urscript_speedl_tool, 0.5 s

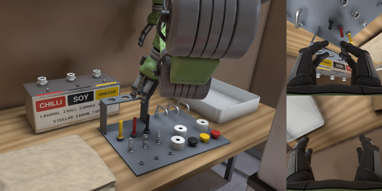R 74 244 1231, 0 100 0, -98 0 -22, 126, tips 18 -74 147, 18 74 147, -18 74 147, -18 -74 147. L 16 343 811, -30 94 14, -42 0 -91, 28, tips 18 22 147, 18 -22 146, -18 -22 146, -18 22 147. Base. Camera 501, 3 39 92, 100 -6 0

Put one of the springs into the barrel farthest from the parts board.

speedl(in_tool([0.001, 0.000, 0.000, 0.00, 0.00, 0.00]), a=5) # right
rq_move(0) # right
set_thumb([0.000, 0.000, 0.000]) # right
set_index([0.000, 0.000, 0.000]) # right
set_middle([0.000, 0.000, 0.000]) # right
set_ring([0.000, 0.000, 0.000]) # right
speedl(in_tool([0.159, 0.039, 0.063, 0.16, -0.04, 0.45]), a=5) # left
rq_move(198) # left
set_thumb([0.000, 0.000, 0.000]) # left
set_index([0.000, 0.000, 0.000]) # left
set_middle([0.000, 0.000, 0.000]) # left
set_ring([0.000, 0.000, 0.000]) # left
set_base([0.000, 0.000, 0.000])
